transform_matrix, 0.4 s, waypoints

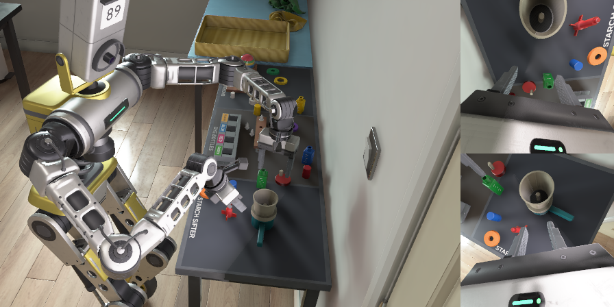R 450 28 120, 34 43 -84, 78 -63 0, 40. L 512 194 132, 0 -8 -100, -100 9 0, 76. Base. Camera 706 -866 1022, -24 75 -62, 94 34 5
right matrix: 0.525 0.778 0.344 0.450 0.650 -0.628 0.428 0.028 0.549 -0.001 -0.836 0.120; gripper: 0.040
left matrix: -0.086 -0.996 -0.003 0.512 -0.993 0.086 -0.076 0.194 0.075 -0.004 -0.997 0.132; gripper: 0.076
base: 0.000 0.000 0.000

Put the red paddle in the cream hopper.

right matrix: 0.763 0.520 0.383 0.393 0.466 -0.854 0.232 0.063 0.448 0.002 -0.894 0.121
left matrix: 0.578 -0.814 0.065 0.511 -0.808 -0.581 -0.092 0.242 0.113 0.000 -0.994 0.123; gripper: 0.068
